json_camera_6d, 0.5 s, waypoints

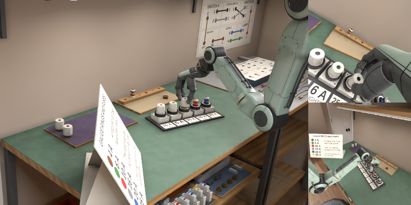R 136 -19 1730, -8 92 38, -56 -36 75, 25, tips 19 32 148, 31 76 150, 7 76 150, -13 49 70. Base. Camera 723, 8 -92 -38
{"arm": {"position": [0.136, -0.019, 1.730], "rotation": [-0.826, 0.149, -0.543, -0.557, -0.362, 0.748], "gripper": 0.025, "thumb": [0.019, 0.032, 0.148], "index": [0.031, 0.076, 0.150], "middle": [0.007, 0.076, 0.150], "ring": [-0.013, 0.049, 0.070]}, "base": [0.000, 0.000, 0.000]}

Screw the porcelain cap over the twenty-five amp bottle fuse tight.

{"arm": {"position": [0.136, -0.019, 1.731], "rotation": [-0.993, -0.107, 0.049, 0.086, -0.377, 0.922], "gripper": 0.010, "thumb": [0.021, 0.049, 0.144], "index": [0.030, 0.067, 0.147], "middle": [0.008, 0.068, 0.147], "ring": [-0.013, 0.052, 0.068]}, "base": [0.000, 0.000, 0.000]}
